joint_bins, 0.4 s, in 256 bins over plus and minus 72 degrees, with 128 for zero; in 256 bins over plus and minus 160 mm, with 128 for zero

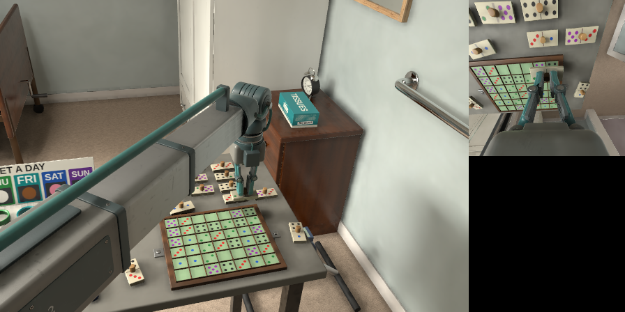R joints 70 88 147 169 0 -88 -40, 311 -732 882, 0 -1 -100, -51 -86 1, 10. Torso joints 645. Base. Camera -230 -140 1485, 59 -60 -54, -69 -72 4

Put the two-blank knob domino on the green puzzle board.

130 126 86 85 128 130 124 2 128 128 128 128
